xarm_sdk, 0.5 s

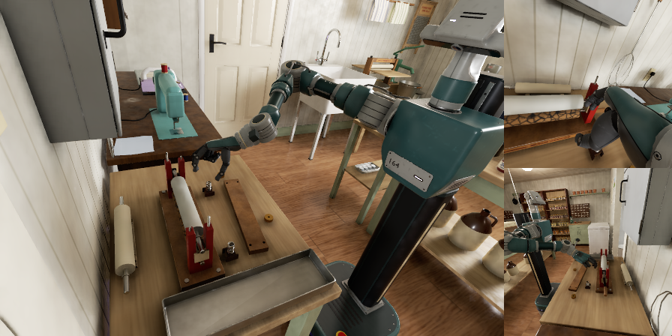R 577 -286 886, 43 17 -89, 79 -55 28, 57, tips 15 11 124, 24 82 125, 7 83 125, -10 40 66, -22 39 59. Base. Camera 765 343 1339, -40 -74 -55, -90 42 10
arm.set_servo_cartesian([577.4, -286.3, 885.7, 162.8, -21.7, 61.8])
arm.set_gripper_position(503)
arm.move_thumb(14.7, 10.6, 124.4)
arm.move_index(23.6, 82.2, 125.5)
arm.move_middle(6.5, 82.5, 125.0)
arm.move_ring(-10.1, 40.1, 66.2)
arm.move_little(-21.5, 39.0, 59.4)
base.move(0.0, 0.0, 0.0)

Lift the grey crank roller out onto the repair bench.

arm.set_servo_cartesian([609.3, -249.3, 907.4, 150.7, -16.8, 90.2])
arm.set_gripper_position(502)
arm.move_thumb(14.7, 11.2, 124.4)
arm.move_index(23.7, 82.0, 125.4)
arm.move_middle(6.5, 82.2, 124.8)
arm.move_ring(-10.2, 40.1, 66.2)
arm.move_little(-21.1, 39.4, 59.1)
